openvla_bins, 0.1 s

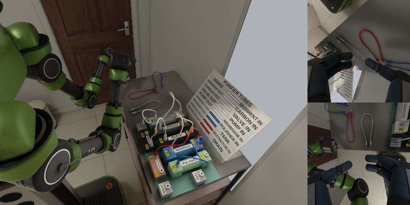R -163 -140 984, 5 42 90, 41 82 -41, 27, tips 0 -22 129, 12 22 130, -12 21 130. L -200 -165 1271, 41 88 24, 34 -39 86, 26, tips 0 22 129, 12 -21 130, -12 -21 131. Base. Camera 1757, 1 -72 -70

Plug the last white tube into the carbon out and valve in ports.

128 133 134 124 127 129 55 128 128 128 128 128 128 128 128 128 128 128 128 128 128 128 52 128 128 128 128 128 128 128 128 128 128 128 128
